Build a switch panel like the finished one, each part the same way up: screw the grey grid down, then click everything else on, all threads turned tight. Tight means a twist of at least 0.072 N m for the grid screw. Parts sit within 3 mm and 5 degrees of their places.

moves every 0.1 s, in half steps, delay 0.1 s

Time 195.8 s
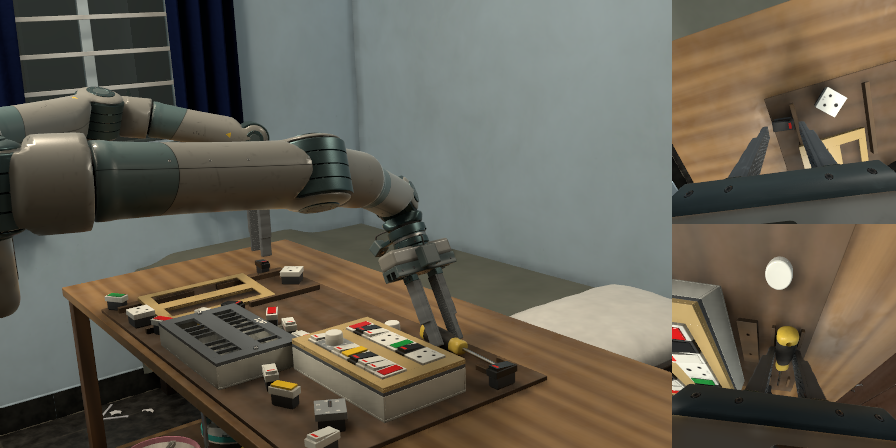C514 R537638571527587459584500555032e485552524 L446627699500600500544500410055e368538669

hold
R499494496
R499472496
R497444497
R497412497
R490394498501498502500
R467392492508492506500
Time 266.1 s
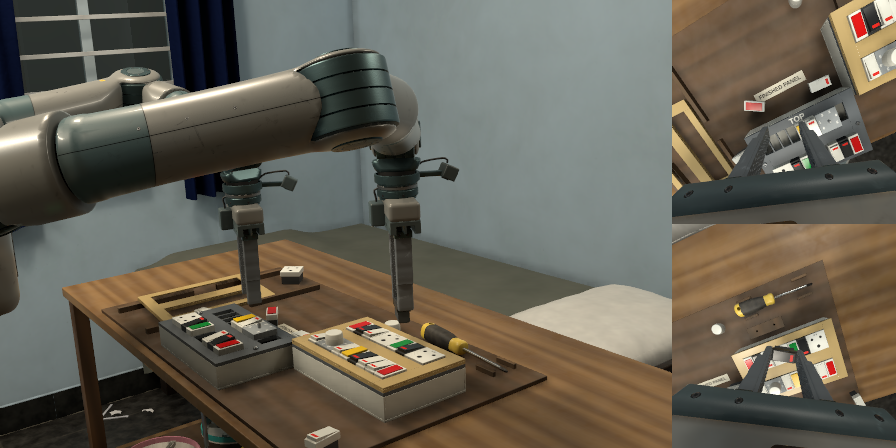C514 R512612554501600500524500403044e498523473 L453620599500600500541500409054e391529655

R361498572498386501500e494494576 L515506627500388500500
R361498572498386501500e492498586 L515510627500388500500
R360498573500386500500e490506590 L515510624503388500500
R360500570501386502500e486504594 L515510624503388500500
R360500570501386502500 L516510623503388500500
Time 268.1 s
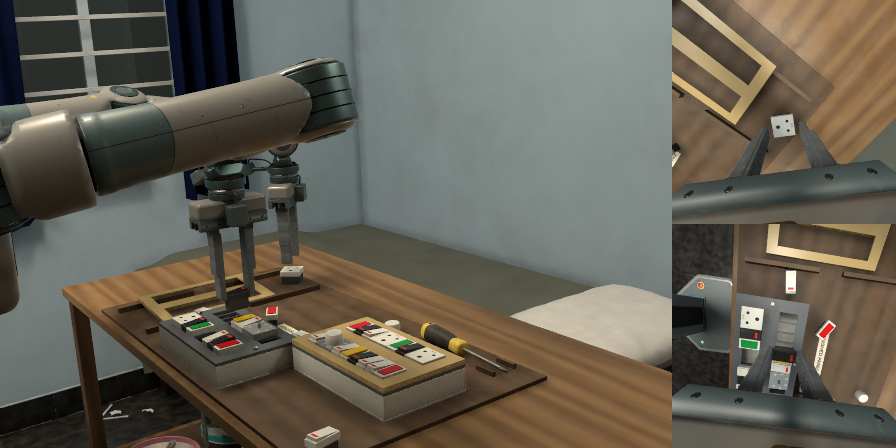C514 R446617589500600500584500555044e488527518 L464627681500600500518500598054e383538661

hold
L499496496
R499498496 L500496494
hold
L500496494
hold
R500498497
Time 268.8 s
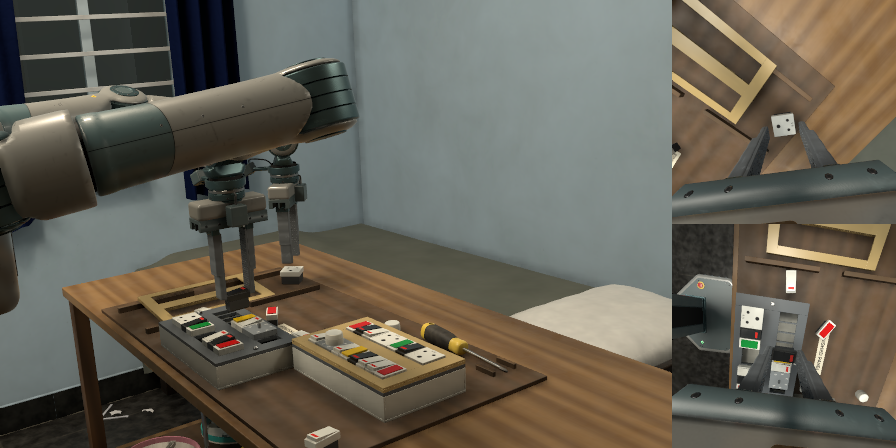C514 R446616588500600500584500555044e488527518 L464627681500600500518500598054e383538661

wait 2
R500510497 L499508496
R500526497 L499522498
R500542497 L499536498
R500548497e499528508 L499542498
R500550497 L499532498
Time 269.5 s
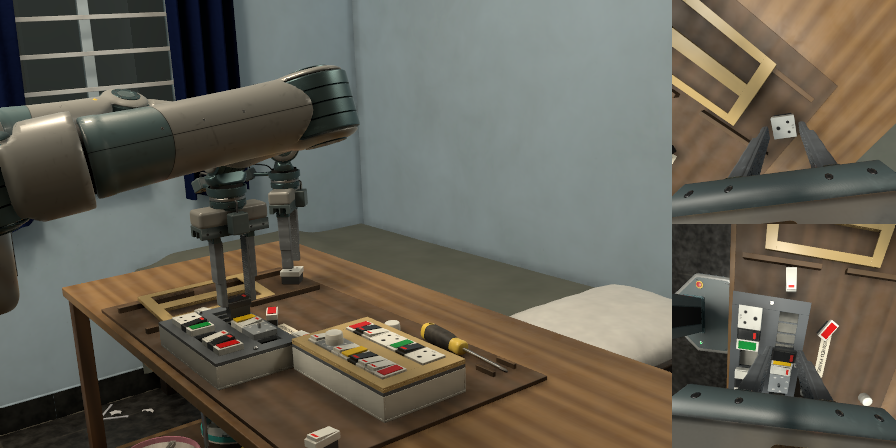C514 R446622588500600500584500555044e488530519 L464632681500600500518500598054e384541661

R500552497 L497518497500500500480
R499546496
R499546496
R499542496
hold
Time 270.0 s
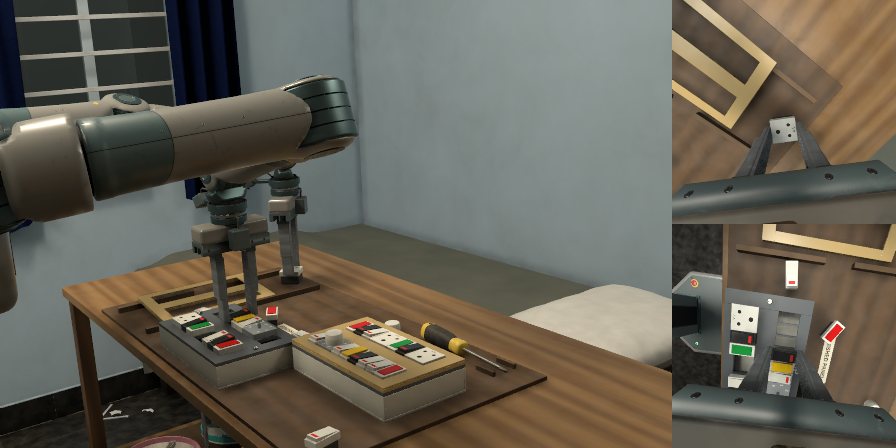C514 R446628588501600500584499555044e488533520 L464634680500600500518500598043e384543660

R499532496
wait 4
L501500502
L501502504
hold
hold
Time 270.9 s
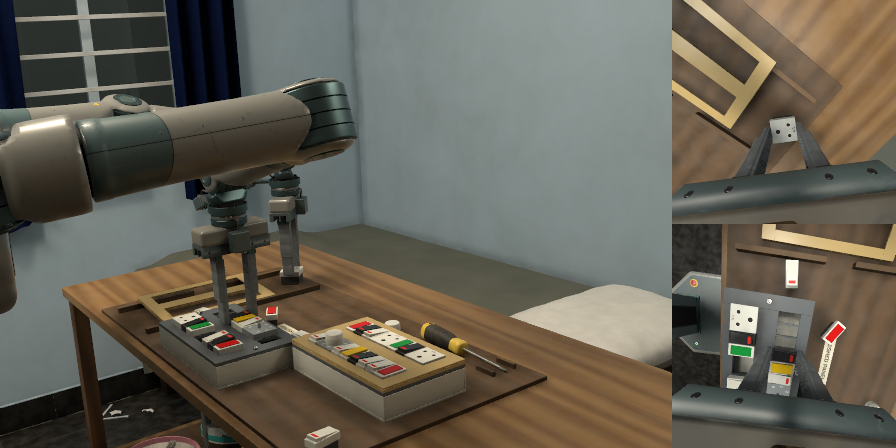C514 R446628588501600500584499555044e488534520 L464634681500600500518500598043e385543660

hold
R499518496
R499506496 L500500500
R499502496 L500486500
R499500496498500501511 L499468498500502500500
L495436485500512500500
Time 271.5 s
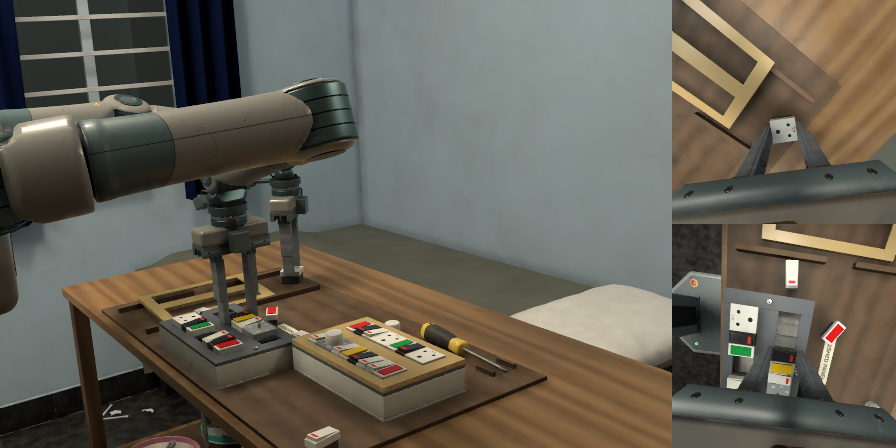C514 R446628588501600500584499555055e488534520 L464633681500600500518500598043e384542660

R497496497 L491412468500528500500
L482418439500556500500
R497490497 L475442413501584502500
R500478497 L472468397501604502500
R502462493501504502500 L470482389500612500500
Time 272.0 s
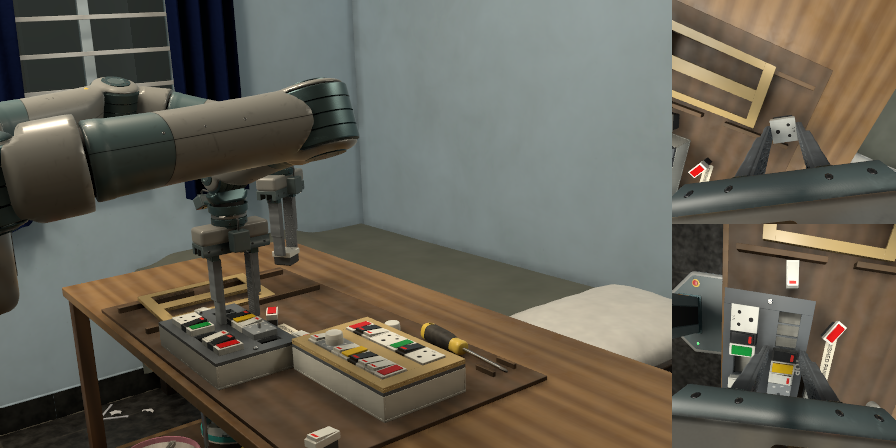C514 R446627588500600500584500555055e488533520 L461620669500600500556500583043e378532664

R513452465501526502500 L469484387500614500500
R525452434500552500500 L468486383498616501500e490486503
R536466401500578500500 L468486383498616501500e497486500
R545484380500596500500 L469486384498616501500
R549496370500606500500e535484375 L469488384498616501500
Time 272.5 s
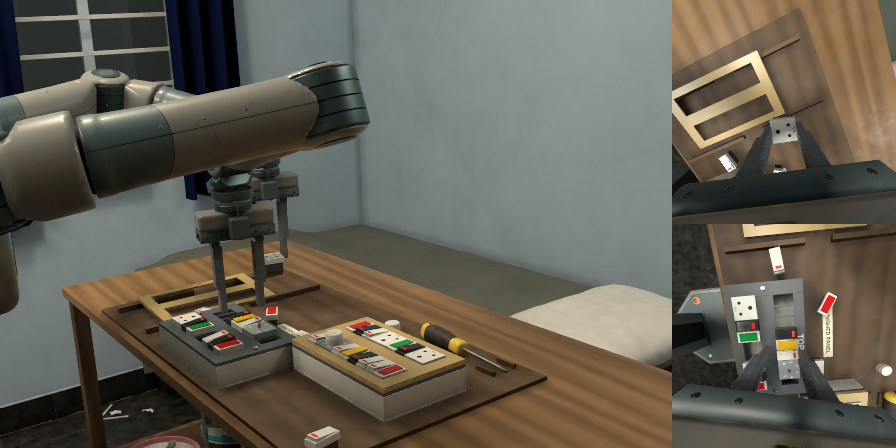C514 R451619575500600500598500521055e493527505 L455617646500600500599500515043e375529665

R550502368500608500500 L470488386500616500500
R548504366500610500500 L469488384500616500500
R548506366498610501500 L468488386500616500500
R547508365497610500500 L468488386498616501500e528496484
R548510366497610500500 L468490386498616501500e531492481
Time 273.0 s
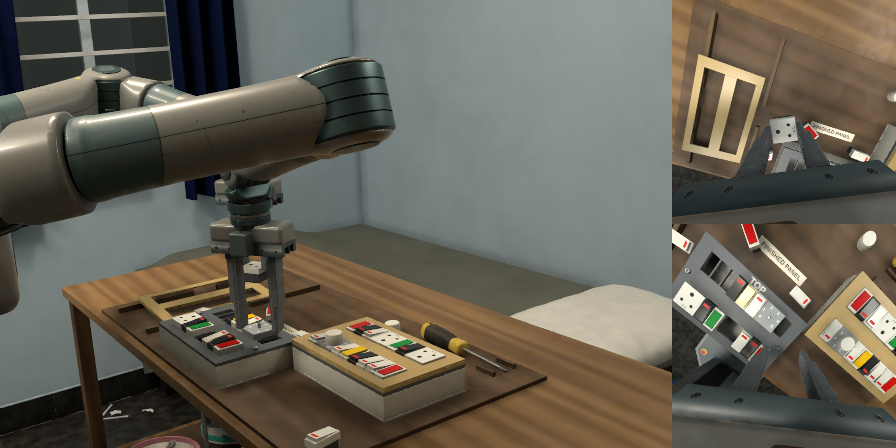C514 R462620548500600501584501446055e499527476 L449615623500600501578500438043e377527664

R548510366497610500500 L469492387498616501500
R548512366500610500500e483516346 L469494387500616500500
R547512367500610500500 L469496387500616500500
R547514367499610498500 L469498387500616500500
R548514369497610500500 L467498388498616501500
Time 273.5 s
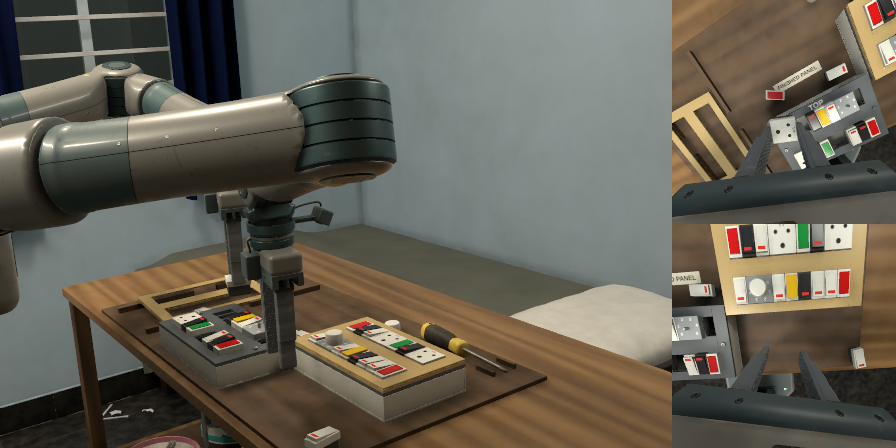C514 R472623521500600501522501402055e495530443 L443614600500600501507501400043e385526658

R550514368497610500500e445526350 L467500388498616501500e555504460
R550514368500610500500e434526353 L467500388498616501500e559498452
R547512370500608500500 L467504388498614501500
R540512384499596498500 L469508400500602500500
R533510403497580500500 L474514417500586500500
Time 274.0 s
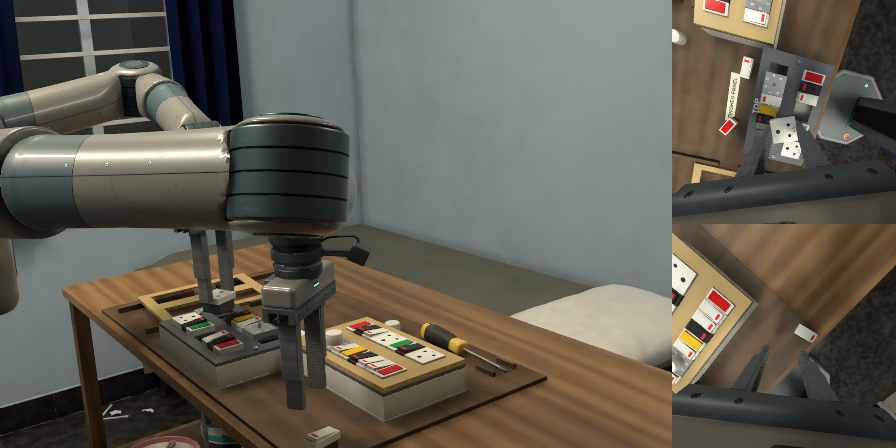C514 R482626494500600501448501415055e481536412 L437615577500600501433501426043e397526649

R520506438497552500500 L483512446497558500500
hold
R502498490499510498500
L496500498500502500500
L497498500
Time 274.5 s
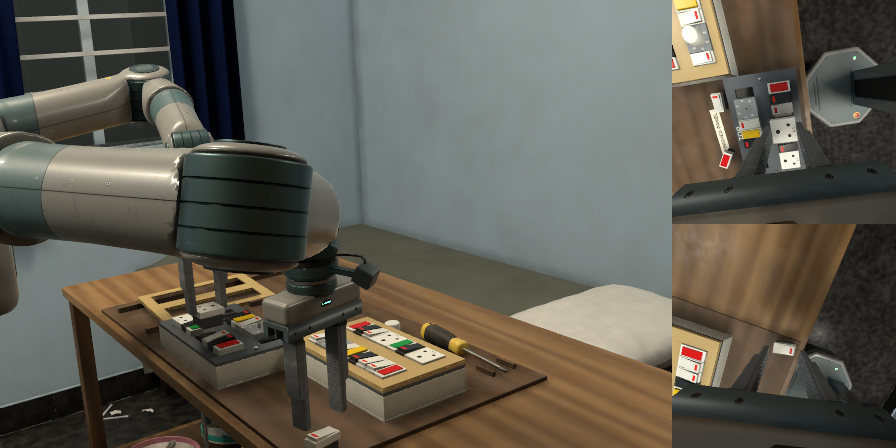C514 R485627487500600500430500429055e476538405 L436617571500600500416500445043e401528646

hold
hold
hold
R495498504 L494498502
hold
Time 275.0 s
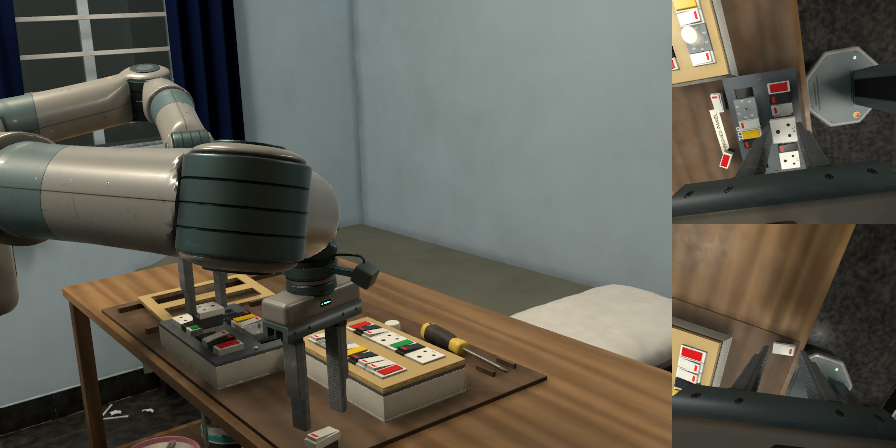C514 R485627487500600500430500429055e476538405 L436617570500600500416500445043e401528645

hold
hold
hold
R497512500 L498514501
R497526500 L497530503
R496538501 L497544503
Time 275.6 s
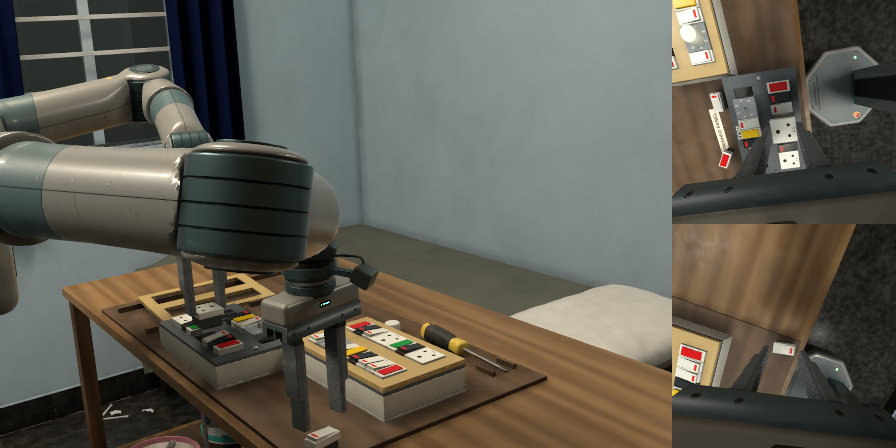C514 R485629487500600500430500429055e477539405 L435618571500600500416500445043e401529645

R497540503 L496550501
R496530501 L497552500
R497514500500500500480 L497550500
R497504500 L497544500e508526493
L498536501e505520496
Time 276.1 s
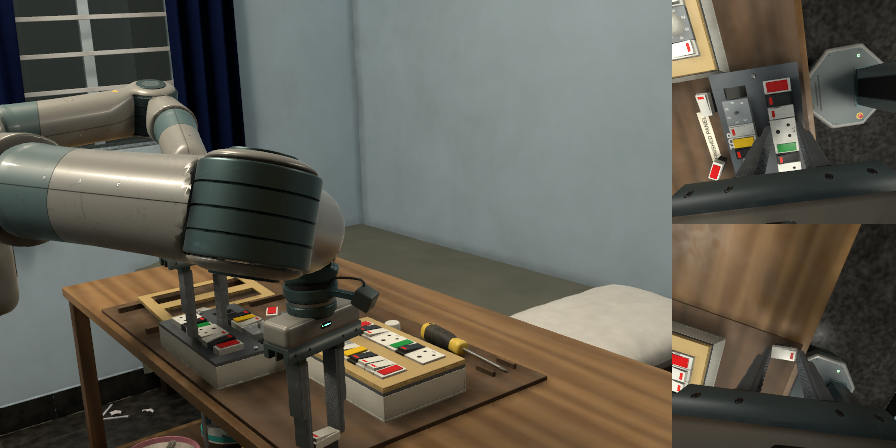C514 R485634487500600500430500429044e478540407 L435628571500600500416500445044e402536645

Re503494503 L497532500e505520496
hold
hold
hold
hold
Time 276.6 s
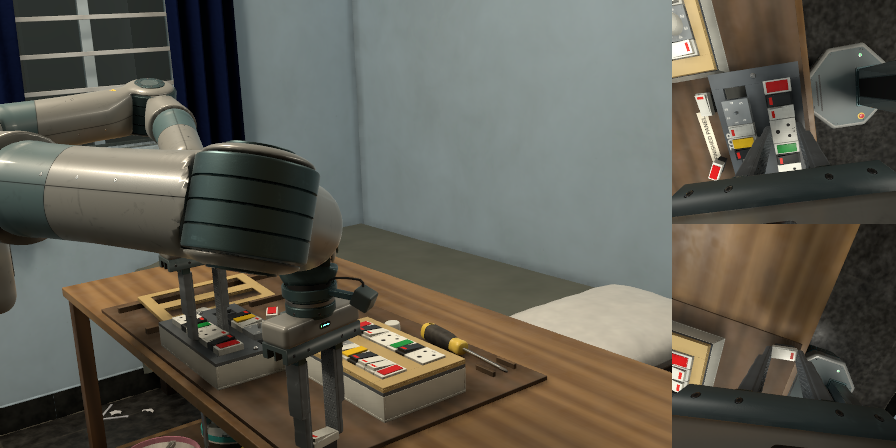C514 R484634487500600500430500429044e478539407 L435628571500600501416501445043e403535645

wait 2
R501484502 L497518500
R500464503500498500500 L497506500
R496434511500488500500 L497502500
R490414525500474500500 L497500500500500500511
R482422553500444500500
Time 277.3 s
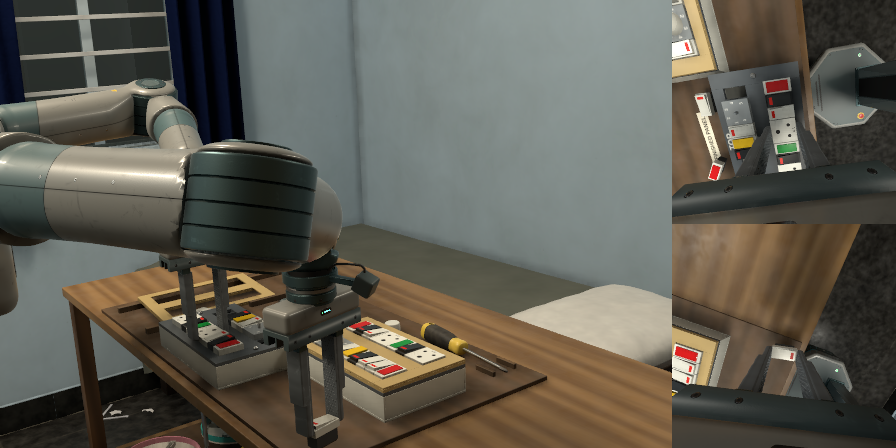C514 R484626488500600500434500425044e477538406 L435628571500600501416500445043e403535645

R474444577500418500500e548462575 L497498500
R469468595500398500500e561464598
R465480604500388500500e562464615 L497492503
R464486605500386500500e558470614 L497480503
R464488605500386500500e553474620 L497462505500504500500
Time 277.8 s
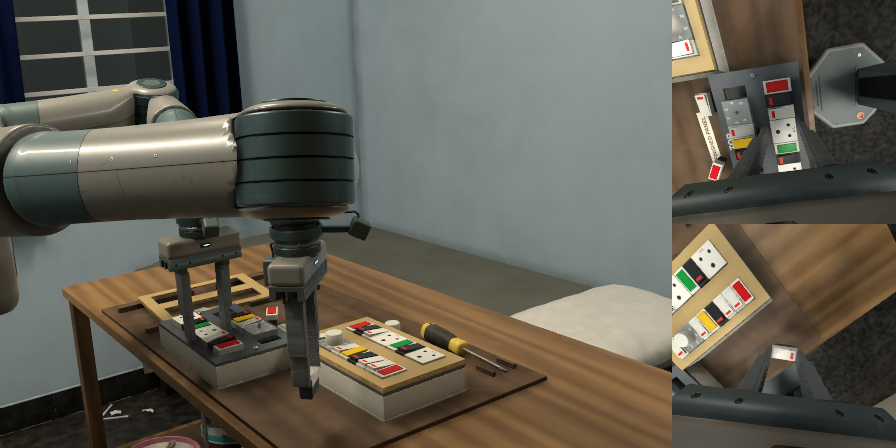C514 R479619506500600499496499400044e488530425 L435627571500600501416500445054e403535645

R465488604501386502500e545480620 L492452531500528500500
R465490607501384502500e539478622 L484454561500556500500
R465490607503384500500e530480624 L477470596499584498500
R465488607502384499500 L473484616497600500500
R465488604502386499500 L472496624498608501500
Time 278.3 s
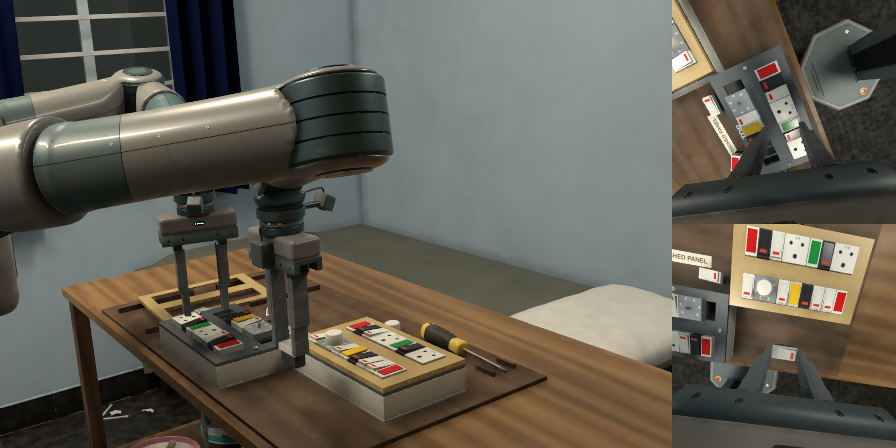C514 R473617528500600500570500428044e496526450 L433620584500600500402500481054e391529654

R467490602500388500500 L472500624500610500495e398500569
R467490600501390502500 L474504623502610499500e399502563
R467488600501390502500 L474506623502610499500e401500554
R468490601501390502500 L475518612502602499500
R467492602502388499500e494498613 L478528598501588502500
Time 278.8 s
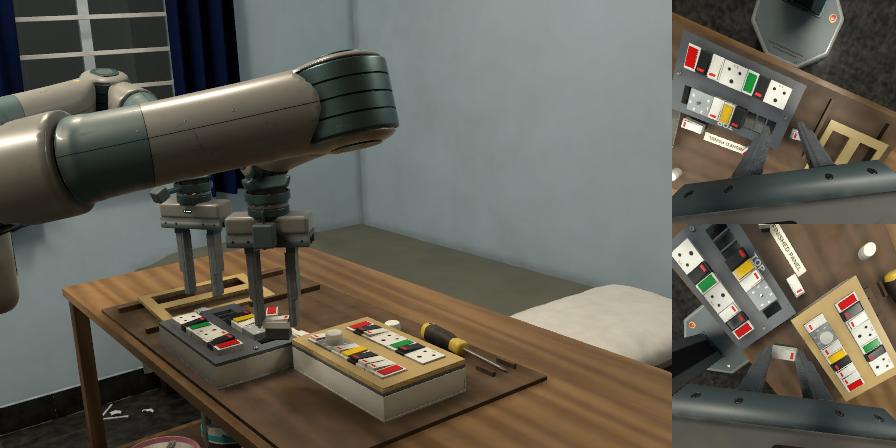C514 R466615549500600500600500499044e498524474 L428621609501600500416501555049e370529667

R470500594502396499500 L484526567501562502500
R473510582502410499500 L492518536
R480514554500438500500
R489510528501466502500
L499498498
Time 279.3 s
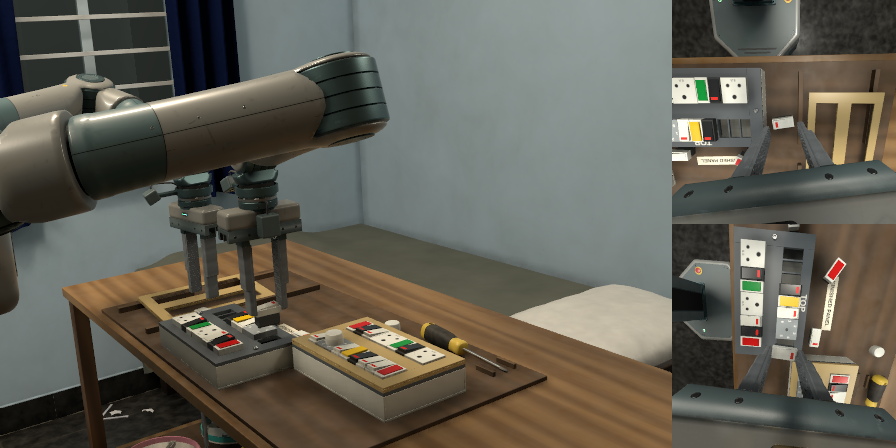C514 R462616564500600499585500553044e497525490 L426625618500600500434500575049e364531670

R498500501
hold
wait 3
R499500496 L500498497
hold
hold
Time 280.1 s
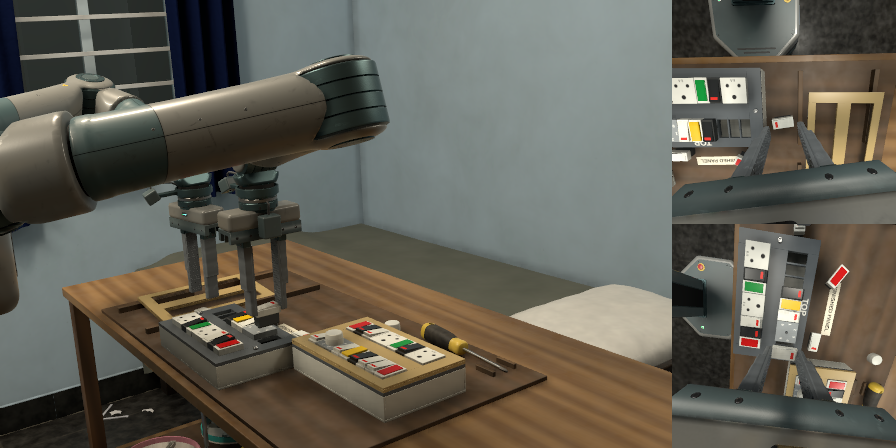C514 R462616564500600500584500555044e497526490 L426624618500600500434500575049e364531670

R500498497 L500498497
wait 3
R500514497 L499510498
R500532497 L499522498
R500546497 L499536498
R499550498502498499500 L499544498
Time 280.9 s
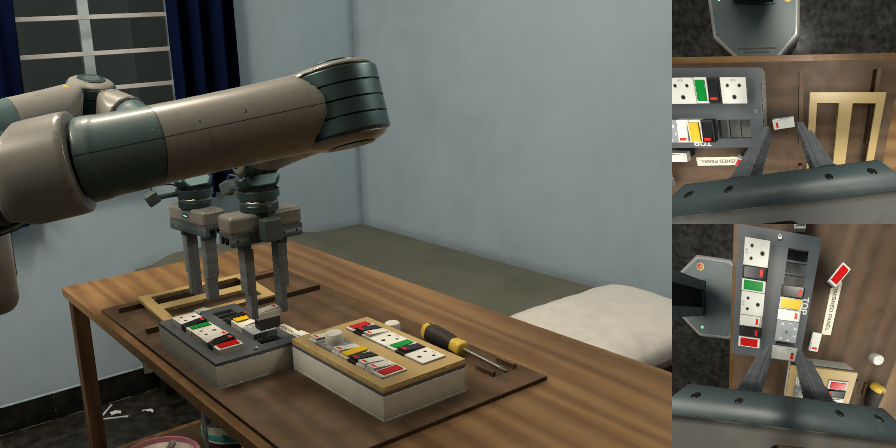C514 R462620564500600500584500554044e497528490 L426627618500600500434500575049e365533670

R499552498 L497544497
R497550497e501530510 L499538498
R497546497 L497524497
R497544497
R497542497 L500504500
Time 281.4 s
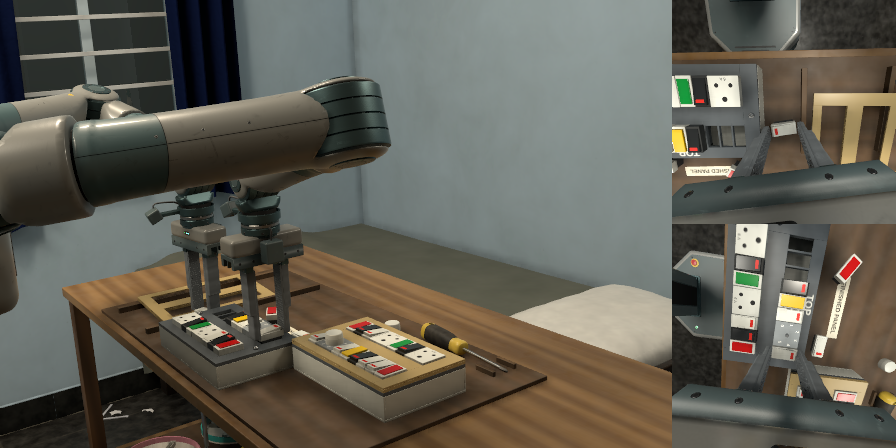C514 R462627564501600501583499555044e497532491 L426634617500600500434500575049e366538670

hold
hold
L500500500500500500485
hold
hold
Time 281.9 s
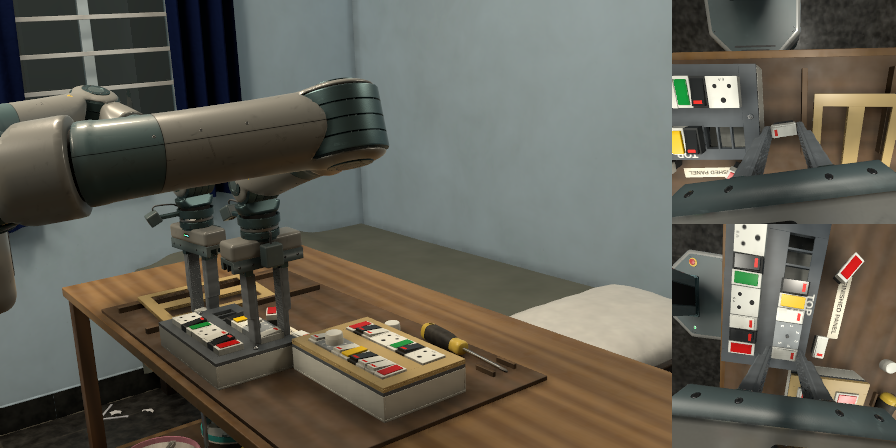C514 R462628564501600501583499555044e497533492 L426635617500600500434500575044e366538670

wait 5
L504500502
hold
hold
hold
L500500500
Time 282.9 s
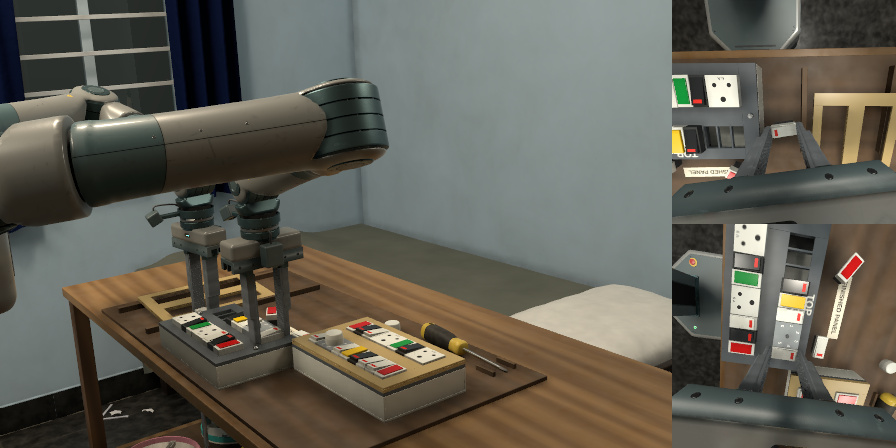C514 R462628564501600501583499555044e497533492 L426635617500600500434500575043e366538670

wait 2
R497518497
R497504497
R497502497
R497500497498500501511 L500496500
L499478498
R499496498 L499454498
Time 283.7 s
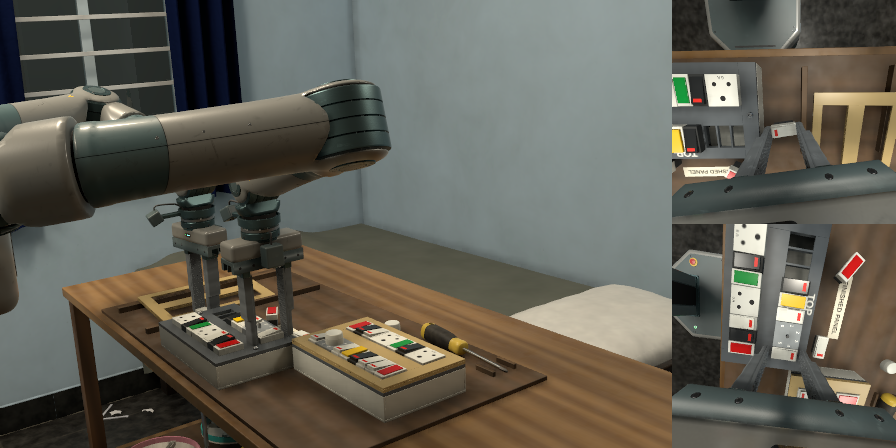C514 R462629564500600500583499555055e497533492 L426634618500600500434500575043e366538670

R499492498 L497430497
R499490498 L499418496500496500500
R499478498 L505414485500478500500e506450492
R502462493 L518418472500456500500e520446486
R521446463 L529440454500426500500
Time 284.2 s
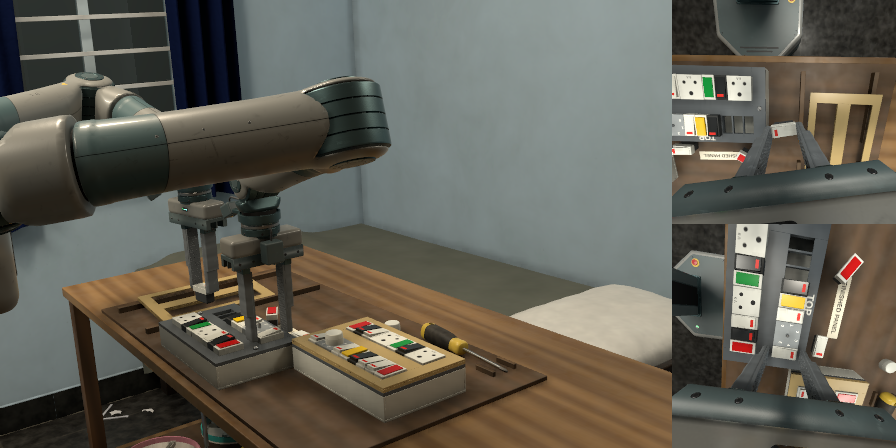C514 R462625564500600500583500555055e497531491 L427619616500600500427500568043e365528670

R542442427 L540466439500404500500
R565450391e507470367 L546486431500390500500
R577464368e502480343 L548496427500384500500
R585472356e493492329 L548500427500382500500
R585478353e482498326 L547504428499382498500
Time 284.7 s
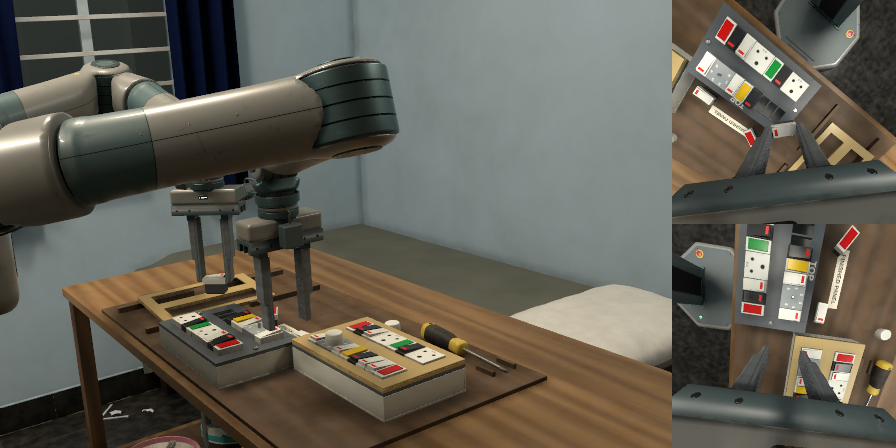C514 R475616543500600501583499555055e498525465 L436614603500600500400500501043e380525662

R585478353e472506329 L540508436499394498500
R583480357e462508340 L534514447499410498500
R575480370 L521510466499440498500
R564484390
R541488428 L502502496
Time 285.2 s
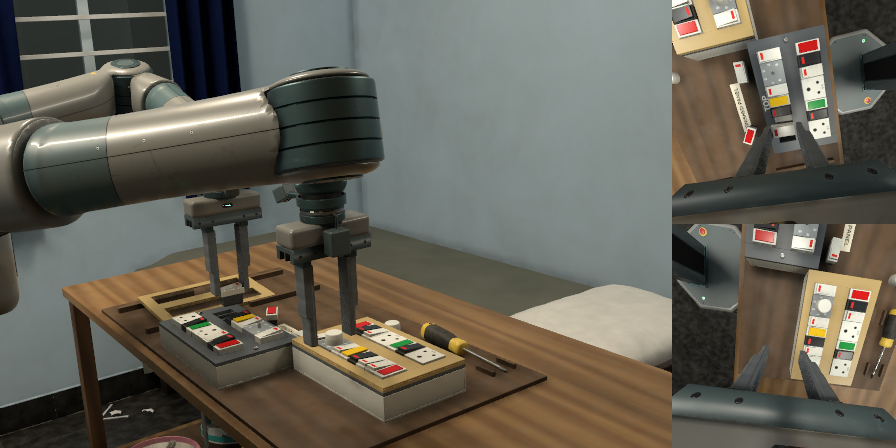C514 R492612516500600501583499555055e491527432 L443616593500600500415500447043e389525655

L497500500500496500500
R506496489
hold
hold
hold
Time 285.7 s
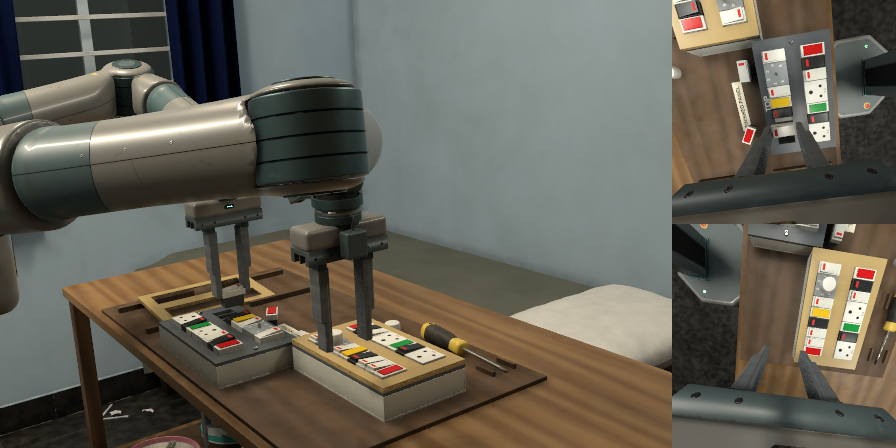C514 R495612511500600500583500555055e489528427 L443617593500600500416500445043e390525655

hold
hold
R494496502 L496498501
hold
hold
R498498501
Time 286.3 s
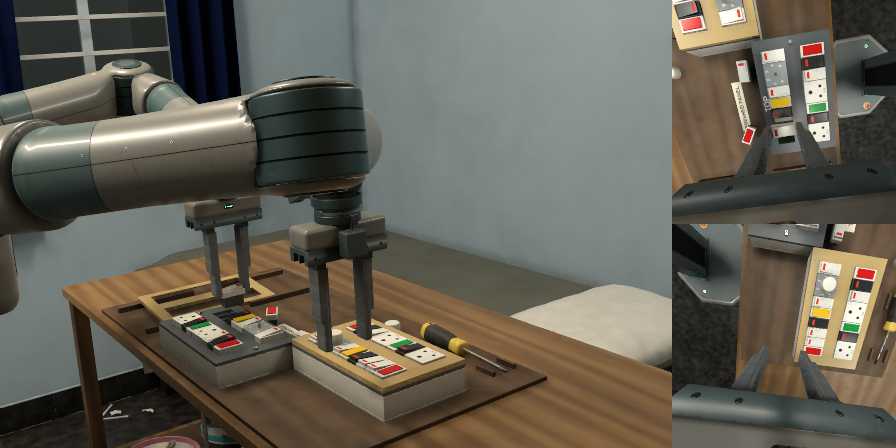C514 R494611511500600500583500555055e489528427 L443617593500600500416500445043e390525655

R498498501 L497498500
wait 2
L497514500
L497532500
L497546500
L498552501
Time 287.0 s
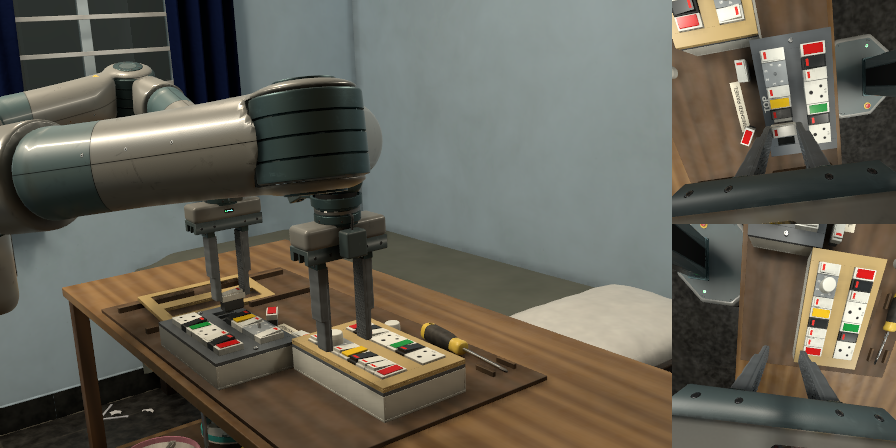C514 R494611511500600500583500555055e489528428 L443620593500600500416500445043e390528655

L497554500
L497552500e509532498
L497546500
L497542500
L497542500
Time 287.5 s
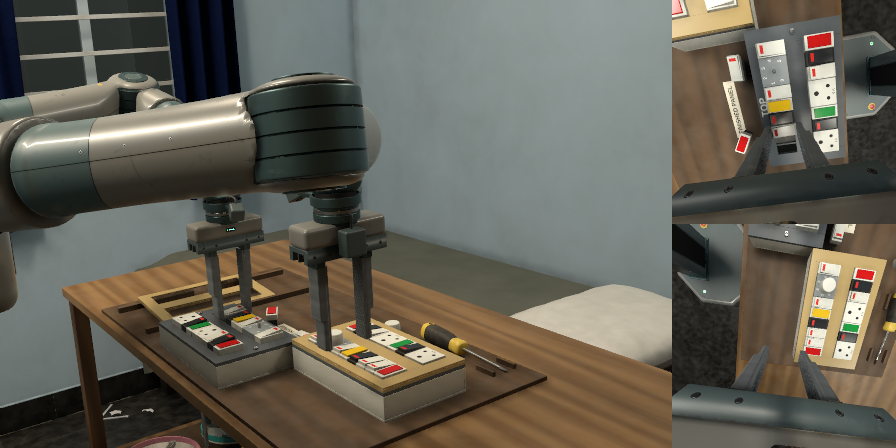C514 R494611511500600500583499555055e489527428 L443628593501600501416501445043e392532655

hold
hold
hold
L497518500
L497506500
L497502500
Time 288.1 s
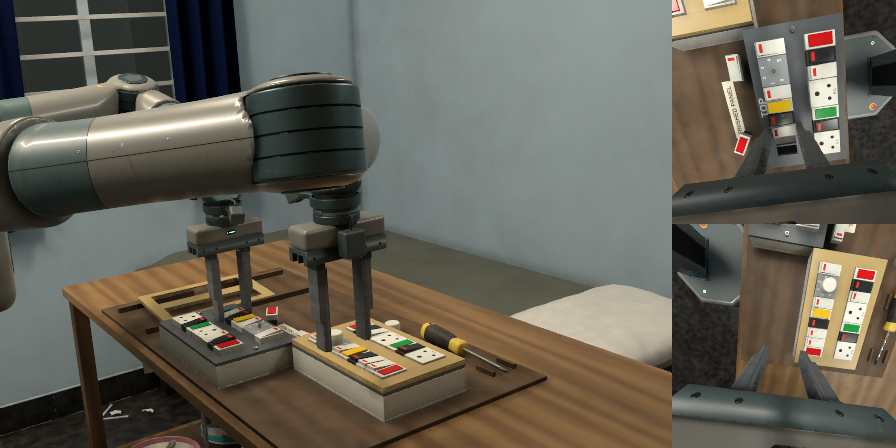C514 R494612511500600500583500555055e489527428 L443628593501600501416501445043e392533655

R497494503500502500500 L497500500498500501510
R494476508500508500500 L497500500498500501506
R488460523500518500500 L497498500
R478464561500542500500
R468484598500566500500e533474606 L496490501
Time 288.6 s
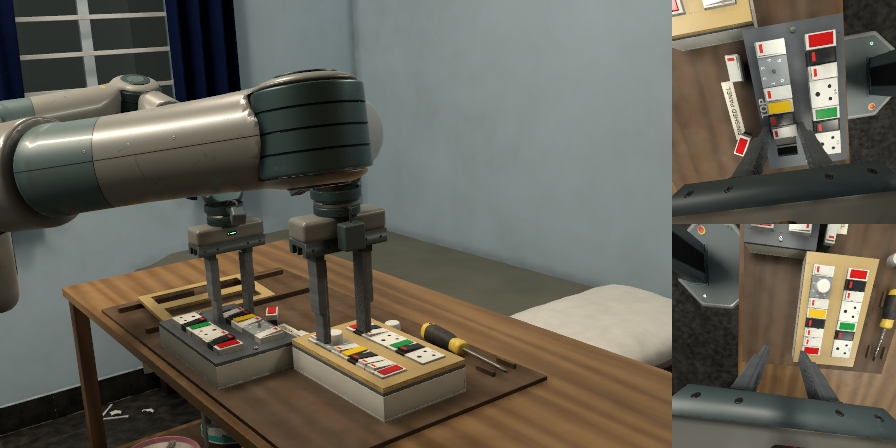C514 R493607515500600500588500547055e490525431 L443628593500600500416500445049e392533655

R462508628500586500500e539476638 L496476501
R458522641500596500500 L494460508
R455528644500600500500 L476446534e463460521
R454530643500602500500 L451442566
R452530644502602499500 L426452598
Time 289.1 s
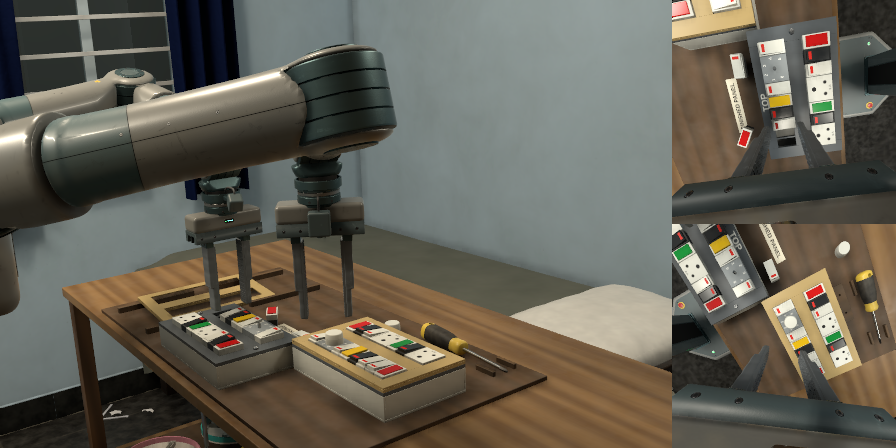C514 R486611542500600499599500484055e497522461 L440621597500600500416500445049e386527658

R454532645502602499500 L411464621
R454534645502602499500e495514660 L405476632e351490572
R457540640502598499500e487518654 L403482636e345496565
R464548618502584499500e483526631 L403482636e346498554
R472554590502566499500e484534601 L403482633e341504545
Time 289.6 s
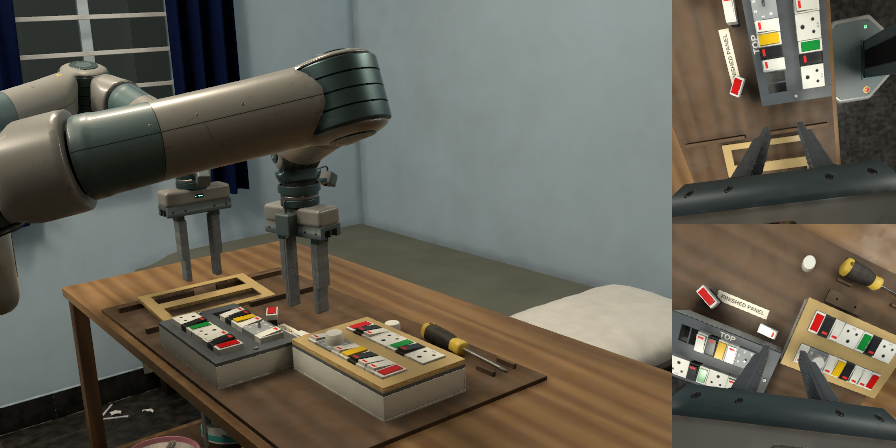C514 R477619571500600499566499425055e496525493 L422615624500600499416500445049e356525672

R483542554503540500500 L403482633e341508533
R491524523503520500500 L405482629e348512523
L414484618e364512514
R499500498 L429486598e392510506
L453490564
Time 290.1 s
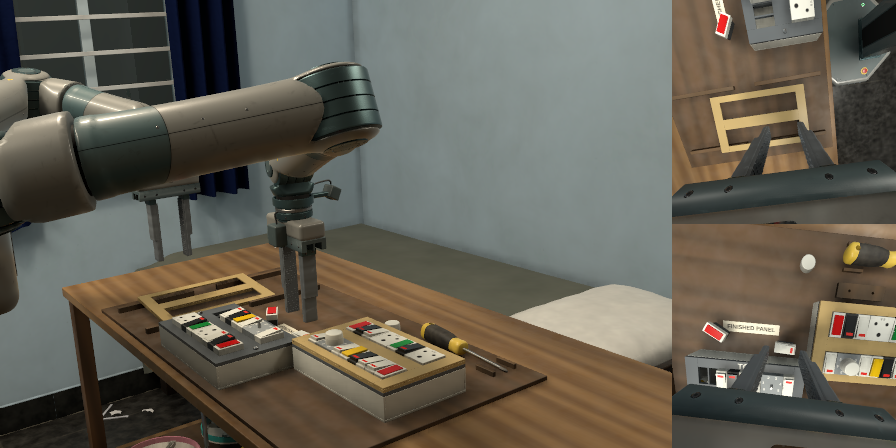C514 R475624578500600500551500414055e495528500 L404612649501600499416500445049e325527677

hold
hold
hold
hold
hold
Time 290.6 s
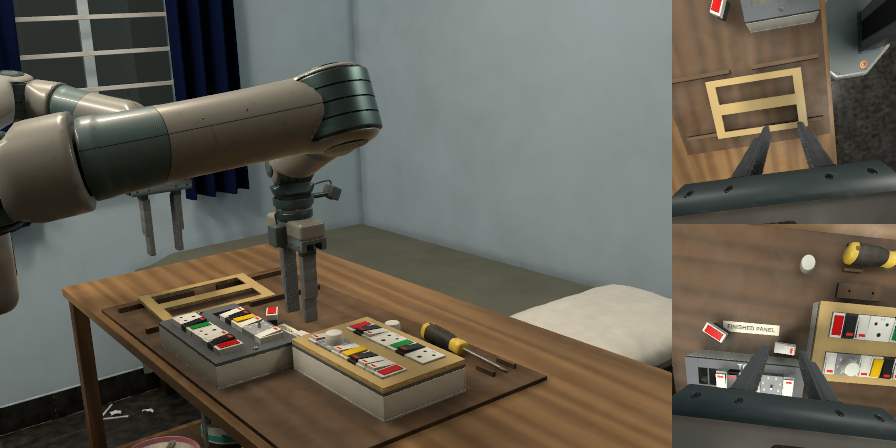C514 R475624578500600500551500414055e495528500 L401612654500600500416500445049e321527677

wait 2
R502500496 L502498496
hold
L502496496
hold
R499498496
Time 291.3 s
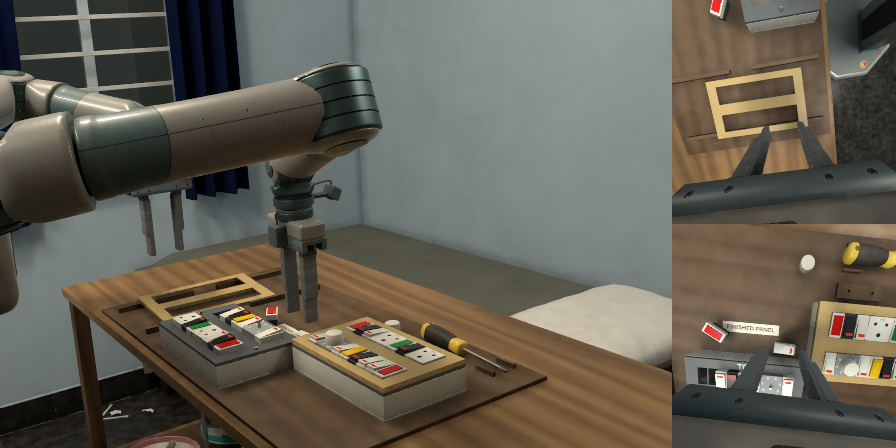C514 R475624578500600500551500414055e495528500 L401612654500600500416500445049e321527677

L500498497
hold
R500504497
R500514497
R500528497
R500540497
R500544497
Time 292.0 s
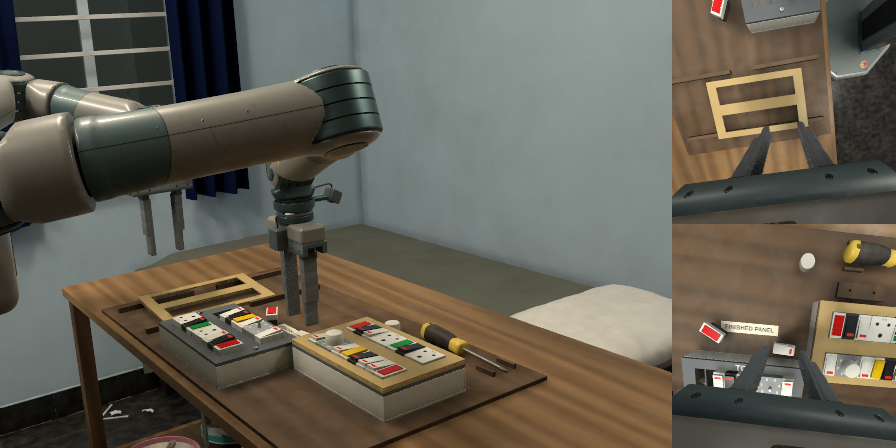C514 R475627577500600500551500414055e495531500 L401612654500600500416500445049e321527677

R499542498
R497532497
hold
R499506496500500500480
hold
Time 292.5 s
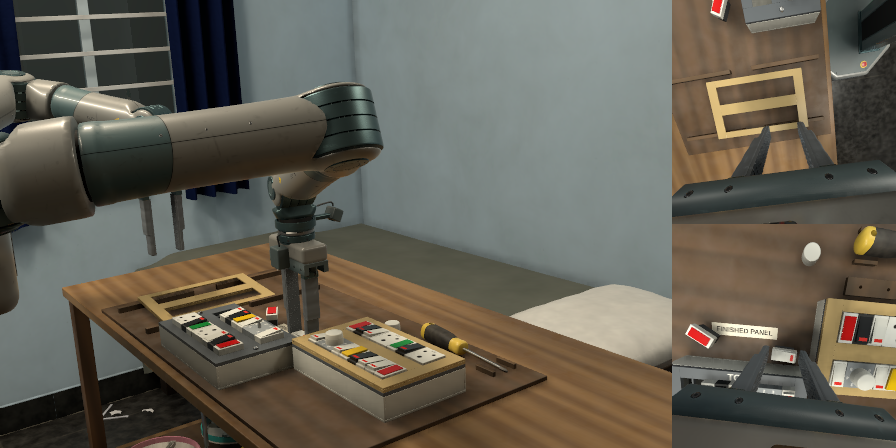C514 R475634577500600500551500414055e495535501 L401612654500600500416500445049e321527677

hold
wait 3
R500488497
R500466497
R499442498
R499422498
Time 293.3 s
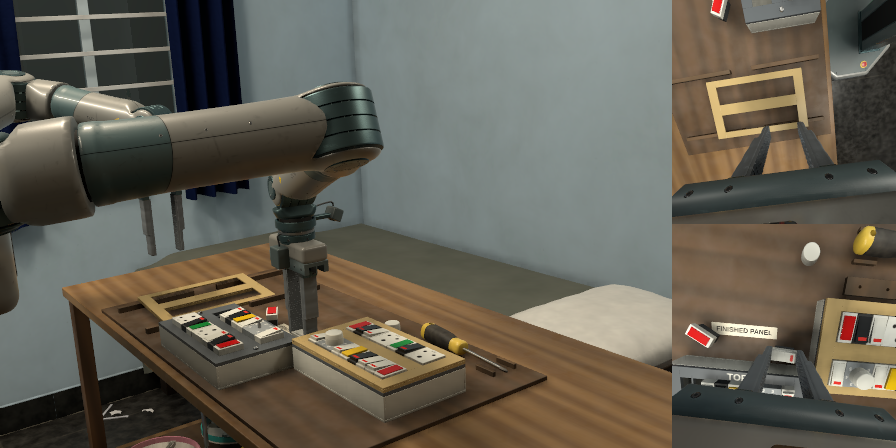C514 R475632577500600500551500414044e495532500 L401612654500600500416500445049e321527677

R490414503500490500500
R477414510500472500500e489446512
R457428521500446500500e485456529
R438452532500422500500
R425476541500404500500
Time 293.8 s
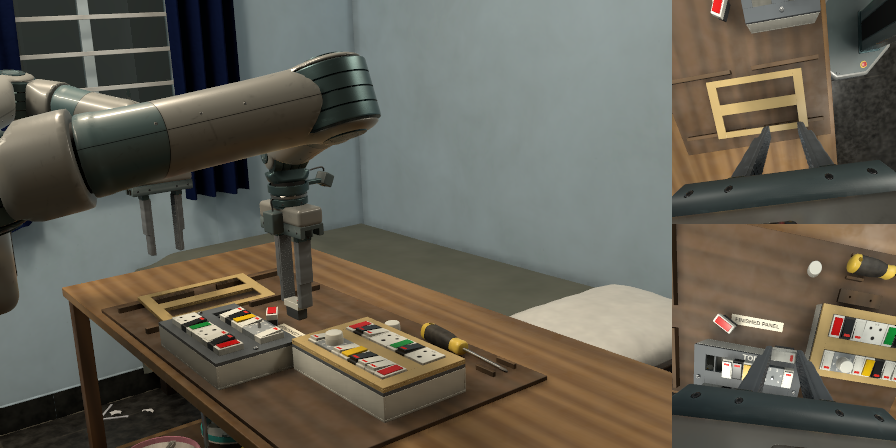C514 R471616580500600500566500425044e494523502 L401612653500600500416500445049e321527677

R419490546500396500500
R416496546500392500500
R416498546500390500500
R414500545501390502500
R414502545501390502500e466512574
